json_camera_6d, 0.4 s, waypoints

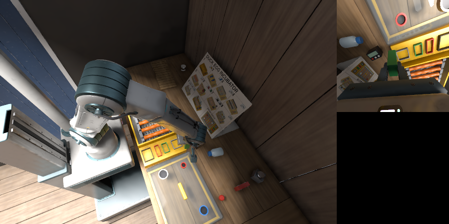R 90 139 793, -3 28 96, -99 10 -7, 23. Base. Camera 881, 0 -55 -83
{"arm": {"position": [0.090, 0.139, 0.793], "rotation": [0.117, 0.954, -0.275, -0.993, 0.103, -0.066], "gripper": 0.023}, "base": [0.000, 0.000, 0.000]}

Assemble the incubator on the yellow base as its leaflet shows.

{"arm": {"position": [-0.005, 0.144, 0.802], "rotation": [0.328, 0.920, -0.215, -0.938, 0.290, -0.193], "gripper": 0.013}, "base": [0.000, 0.000, 0.001]}
